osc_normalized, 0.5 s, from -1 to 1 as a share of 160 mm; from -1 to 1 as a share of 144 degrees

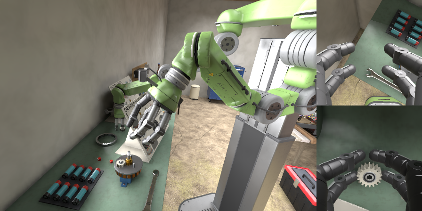R 602 -418 14, 0 0 -100, -6 -100 0, 4, tips 18 -12 142, 18 8 141, -18 24 145, -18 -25 146. L 620 198 347, 57 0 -82, 0 -100 0, 39, tips 19 28 146, 18 -28 147, -18 -28 147, -18 28 146. Base. Camera 705 559 564, -32 -87 -36, -94 32 8

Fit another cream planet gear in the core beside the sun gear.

[0.004, -0.003, 0.062, 0.000, 0.001, -0.004, 0.54, 0.000, -0.070, 0.027, 0.000, 0.101, 0.043, 0.000, 0.090, 0.045, 0.000, -0.089, 0.042, 0.002, -0.002, -0.001, 0.000, 0.000, 0.000, 0.37, 0.000, 0.000, 0.000, 0.000, 0.000, 0.000, 0.000, 0.000, 0.000, 0.000, 0.000, 0.000, 0.000, 0.000, 0.000]
